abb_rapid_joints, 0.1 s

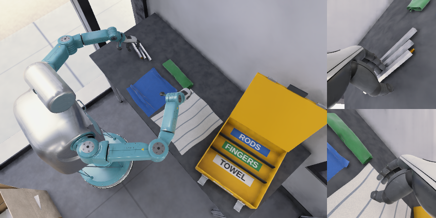R joints 87 42 -83 83 59 -57 39, 648 -233 102, 1 0 -100, 99 15 1, 30, tips 15 24 125, 21 69 125, 4 69 125. L joints 75 43 -74 65 67 -46 13, 666 325 30, 0 0 -100, -98 19 0, 40, tips 15 -19 125, 21 -74 125, 4 -74 125. Torso joints 264. Base. Camera 230 -642 1339, 21 33 -92, 77 -63 -4
T_ROB_R: MoveAbsJ [87.1,42.3,-83.2,83.0,58.6,-56.6,39.4], vmax, fine, tool0;
T_ROB_R: g_MoveTo 30.3;
T_ROB_R: Set_thumb [14.8,24.1,124.7];
T_ROB_R: Set_index [21.2,69.5,125.4];
T_ROB_R: Set_middle [4.1,69.4,125.1];
T_ROB_L: MoveAbsJ [75.1,43.3,-73.6,64.7,66.8,-45.6,12.6], vmax, fine, tool0;
T_ROB_L: g_MoveTo 39.8;
T_ROB_L: Set_thumb [14.8,-19.4,124.8];
T_ROB_L: Set_index [21.2,-74.5,125.4];
T_ROB_L: Set_middle [3.9,-74.0,125.3];
Set_torso [263.9];
Set_base [0.0,0.0,0.0];

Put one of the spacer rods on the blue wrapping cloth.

T_ROB_R: MoveAbsJ [87.1,42.2,-83.3,82.9,58.6,-56.6,39.3], vmax, fine, tool0;
T_ROB_R: g_MoveTo 30.4;
T_ROB_R: Set_thumb [14.9,23.9,124.7];
T_ROB_R: Set_index [21.1,69.5,125.4];
T_ROB_R: Set_middle [4.1,69.5,125.1];
T_ROB_L: MoveAbsJ [74.5,43.7,-73.6,65.2,66.6,-45.2,12.9], vmax, fine, tool0;
T_ROB_L: g_MoveTo 40.1;
T_ROB_L: Set_thumb [14.5,-19.5,124.3];
T_ROB_L: Set_index [21.3,-74.2,125.6];
T_ROB_L: Set_middle [3.9,-75.0,125.3];
Set_base [0.1,0.1,0.0];
